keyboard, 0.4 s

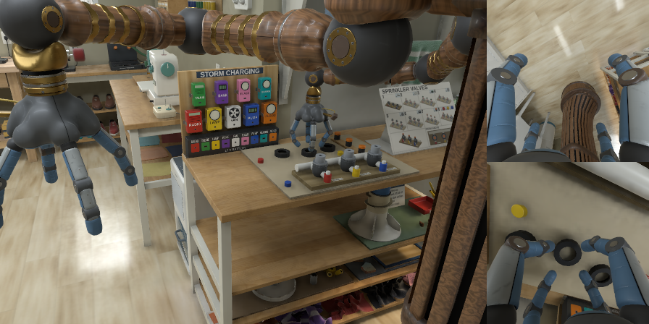R 287 576 1487, 0 100 0, -100 0 4, 76, tips 0 -48 179, 48 0 179, 0 48 179, -48 0 179. L -293 312 550, 0 100 0, -65 1 76, 195, tips 0 110 179, 110 0 179, 0 -110 179, -110 0 179. Camera 639, 0 41 91, 100 0 0

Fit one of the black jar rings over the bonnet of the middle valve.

R> f25 x1 thumb 0 2 0 index -1 0 0 middle 0 -2 0
